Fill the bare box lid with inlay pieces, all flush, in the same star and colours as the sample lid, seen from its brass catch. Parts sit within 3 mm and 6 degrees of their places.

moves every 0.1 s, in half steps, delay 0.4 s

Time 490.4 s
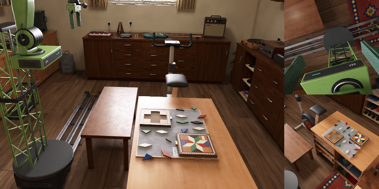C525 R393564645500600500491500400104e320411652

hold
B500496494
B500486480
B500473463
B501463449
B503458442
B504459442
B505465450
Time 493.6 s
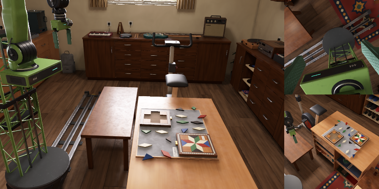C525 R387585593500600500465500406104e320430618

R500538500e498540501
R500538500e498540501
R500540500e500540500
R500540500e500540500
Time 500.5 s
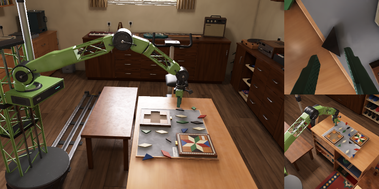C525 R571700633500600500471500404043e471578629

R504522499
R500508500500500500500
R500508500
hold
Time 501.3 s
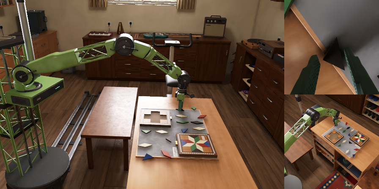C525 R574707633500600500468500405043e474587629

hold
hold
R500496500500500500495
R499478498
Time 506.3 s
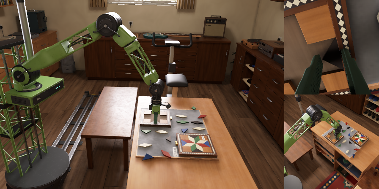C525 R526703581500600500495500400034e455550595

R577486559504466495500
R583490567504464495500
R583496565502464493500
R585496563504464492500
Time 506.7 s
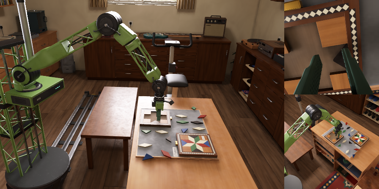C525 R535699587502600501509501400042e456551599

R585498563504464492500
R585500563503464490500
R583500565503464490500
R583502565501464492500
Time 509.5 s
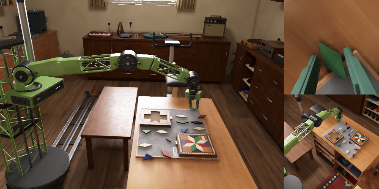C525 R601708640517598511587491451042e479614629

R500500500
hold
R500500500500500500494
R500500500
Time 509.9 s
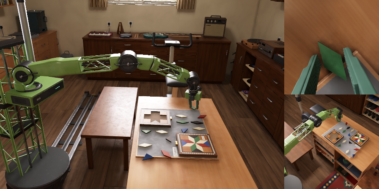C525 R601708640517598511587491451031e479614629

R500496500
R500482500
R494464499
R476462488502502499500
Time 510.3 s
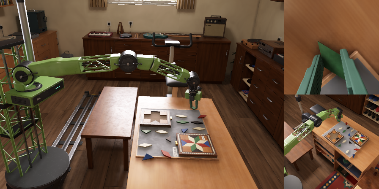C525 R601708640517598511587491451030e479614629

R454468477504506499500
R435474469504508499500
R426480467506508501500
R421484463506510501500
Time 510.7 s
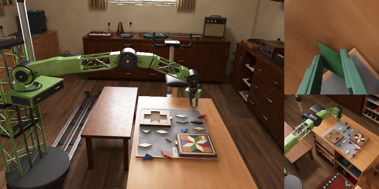C525 R599702640517598512586491450030e478604628

R414488458506512501500
R408492457507510499500
R407492456507510499500
R409496454506512501500
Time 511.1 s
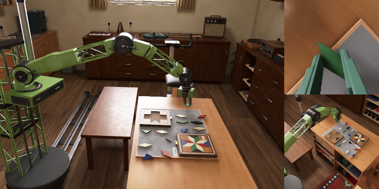C525 R583697632519597515582492444030e471578622

R409500454506512501500
R408504457507510499500
R408506457508510501500
R415508460507510502500
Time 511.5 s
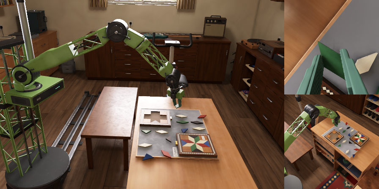C525 R563696622522596518577494436030e462559615

R426512464506510501500
R444514473506508501500
R460514481506506501500
R479510489503504500500
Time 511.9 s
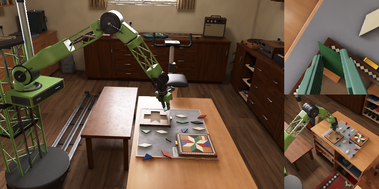C525 R543697612524595521571497430030e455547607

R492502496
hold
hold
R500502500
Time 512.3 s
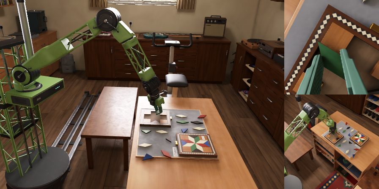C525 R533700608525594523568500426030e453545602

R500508500
R500514500
R500516500
R500514500
R500510500
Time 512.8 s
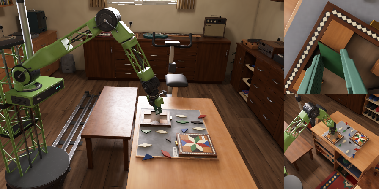C525 R533700608525594523568500426030e454545602

R501506502500500500510
R501502502500500500504
hold
hold
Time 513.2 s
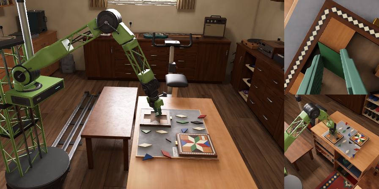C525 R533703608525594523568500426030e455547602

hold
hold
R500490500
R503478500500502500500
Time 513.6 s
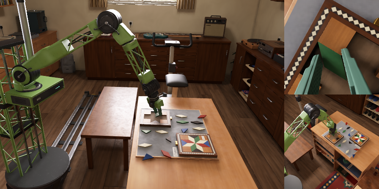C525 R533704608525594523568500426034e455547602

R523474500500506500500
R547478499498512501508
R572484498500518503500
R589484497500520500500
R599490497500522500500
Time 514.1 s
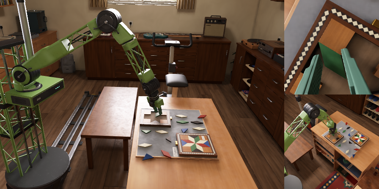C525 R534701608526594523567500425034e454545602

R597490498500524500500
R597494498500522500500
R597496498499522498500
R598502499499524498500
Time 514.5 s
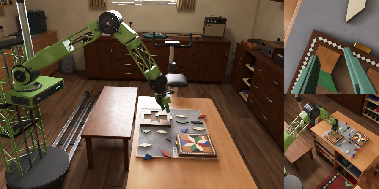C525 R551697607527594519556500417042e458552605

R598502499499524498500
R599504497500522497500
R596506496500522497500
R589510497500522497500
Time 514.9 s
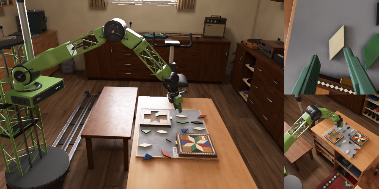C525 R573696607529595513541500409042e465566607

R578514500500520497500
R561514501500516497500
R543512500500512497500
R523508500500506497500
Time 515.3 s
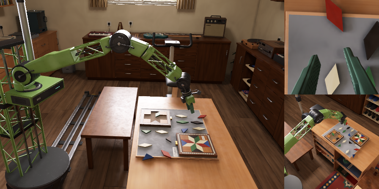C525 R594697606531595508524500403042e473586609

R506502501500502497500
hold
R500498500
R503502500
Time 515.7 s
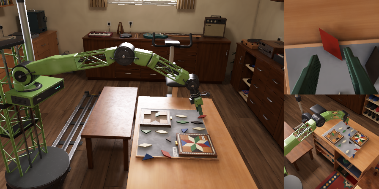C525 R606699606533594504513500401042e477600611

R511508501
R521514504
R521524504
R517522502
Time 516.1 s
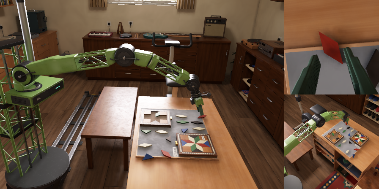C525 R606700606534594504513500401042e477599611

R511520501
R506522501
R503514500
hold
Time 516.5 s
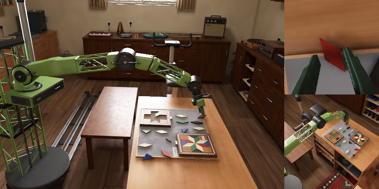C525 R610703607534594504513500401042e479610611

hold
R500500500500500500484
R500500500
hold
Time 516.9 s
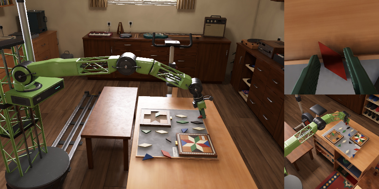C525 R611707607534594504513500401042e479614611

hold
hold
hold
R500496500500500500495
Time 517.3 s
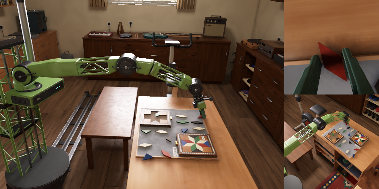C525 R611707607534594504513500401031e479614611

R499480498
R493464498500502500500
R472464494501510502500
R449472489500518503500
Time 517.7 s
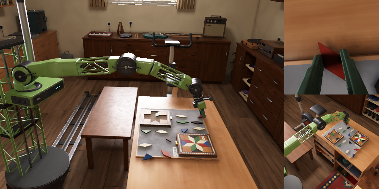C525 R611706607534594504513500401030e479614611

R426476484500524503500
R415482482501530504500
R407488478499534506500
R404492478499534506500
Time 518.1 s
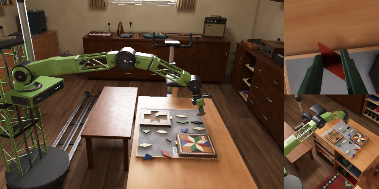C525 R605700605534594502505500400030e476598611

R402492478501534504500
R402498478500536503500
R402500478498536501500
R402502478498536501500
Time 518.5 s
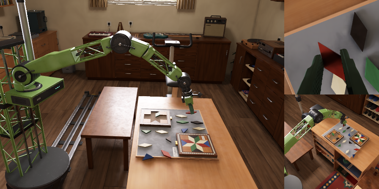C525 R585696601531595494481500402030e469573611

R402504478498536501500
R403508477498536501500
R413512479497534500500
R425514482499532498500
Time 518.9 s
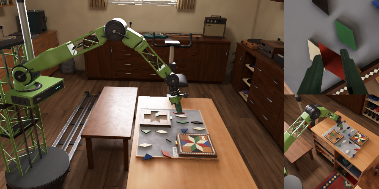C525 R563696596529595486455500411030e461557611

R442514487499528498500
R461512489499522498500
R481510495497512500500
R493506498
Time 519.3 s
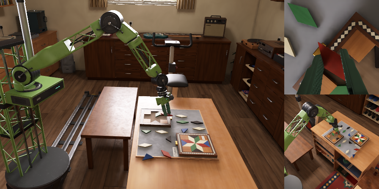C525 R544698592525594478434500425030e456548611

hold
hold
R501506502
R501512502503502500500
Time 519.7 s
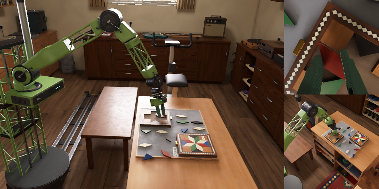C525 R538700590523594474426500432030e456547611

R502516499
R502514499
R502508499
R502504499500500500510
R499502498500500500504
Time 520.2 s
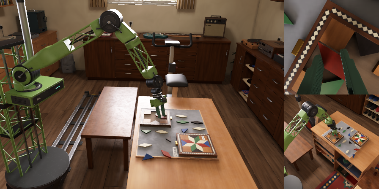C525 R538702590523594475426500433030e457549611

hold
hold
hold
hold
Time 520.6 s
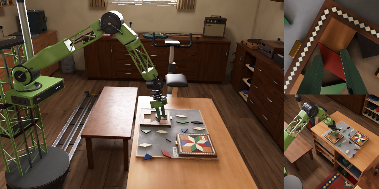C525 R538704590523594475426501433038e457550611

hold
hold
hold
R500488500
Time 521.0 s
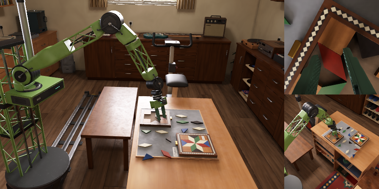C525 R538704590523594475426501433037e457550611

R504478499500498500500
R521474491501486502500
R539478482501474504508
R550484476502470506500
R553488477504468505500
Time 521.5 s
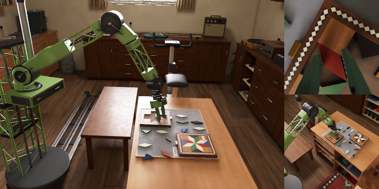C525 R538702590523594475426501433034e456548611

R554492475502466503500
R559494475500464503500
R562496472500462503500
R565498472502462503500
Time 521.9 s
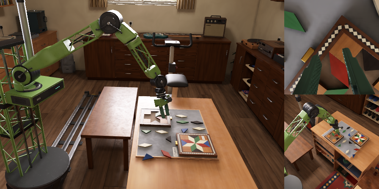C525 R547698586524595481440499420042e457550605

R568498470503458500500
R574502468502454499500
R577504465502452499500
R581506465502450499500
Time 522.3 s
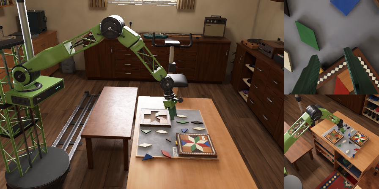C525 R560696580525596489464499407042e461559599

R577510465502450496500
R571512470501454494500
R554512478499462493500
R538514483501472494500
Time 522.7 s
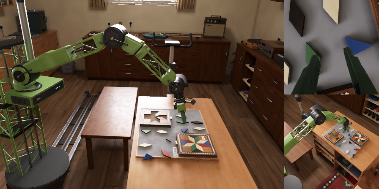C525 R577696573527596500499500400042e466574590

R520508490500484497500
R506506498500494497500
hold
hold
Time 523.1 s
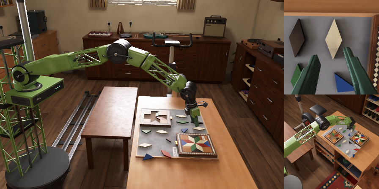C525 R591699567528595509530500405042e471592584

R512508506
R523514510500498500500
R521520511
R515520506
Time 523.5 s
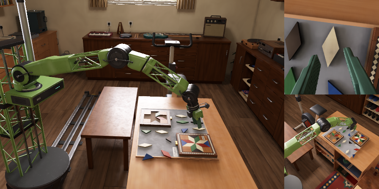C525 R592700566529595511535500406042e471593584

R510518503
R506522501
R501514502
R501504502500500500484
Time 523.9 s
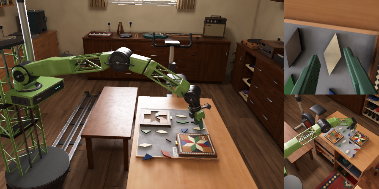C525 R596703568529595511536500407042e473601585

R500500500
hold
hold
R500496500
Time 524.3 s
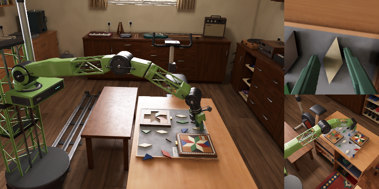C525 R597706569529595511536500407042e474604585

R499480498499500498495
R494464499500504500500
R478466504502518506500
R460480511506534511500
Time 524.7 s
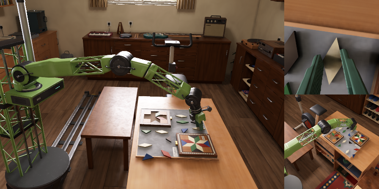C525 R597706569529595511536500407030e474604585

R445482517507550515500
R434482519509562518500
R428490521508566519500
R428492521506568518500
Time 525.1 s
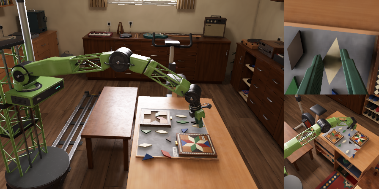C525 R594701569528596510526502404030e472593586

R429494522502566516500
R429494520501564514500
R429496520501566514500
R431498518500566513500
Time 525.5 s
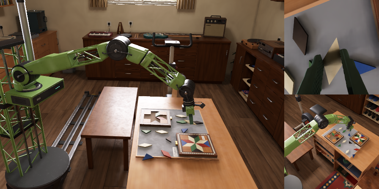C525 R579697573519598504479508403030e468577591

R432500520497564512500
R430498521496566511500
R430500521495566509500
R431500518492566509500
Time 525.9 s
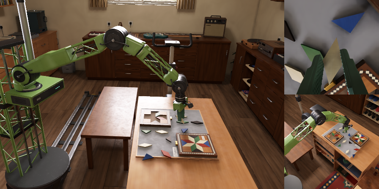C525 R563697578509600498433505426030e464566596

R431502518492566509500
R432502520491564507500
R432502520488564507500
R432506520486564505500
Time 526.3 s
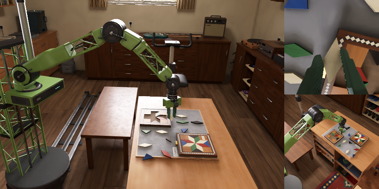C525 R548696582500600492406498467030e460558600

R432506520485564504500
R434508519484564502500
R441510518481564502500
R453510514481556502500
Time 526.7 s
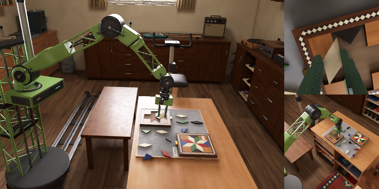C525 R533697587490599487402492517030e458552605

R466510509486544501500
R480508503492528499500
hold
hold
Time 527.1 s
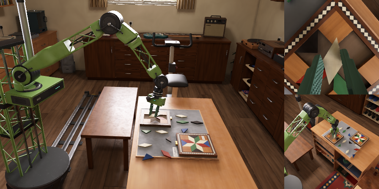C525 R519699591481596481421496561030e457549610

hold
hold
R500504500
R502510499500498500500
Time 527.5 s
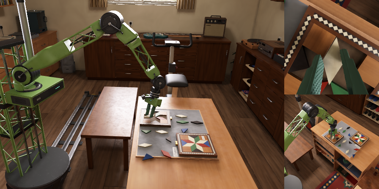C525 R515700591478595479433500574030e457550610

R502514499
R500514500
R499512498
R500508497500500500510
R500502497500500500504
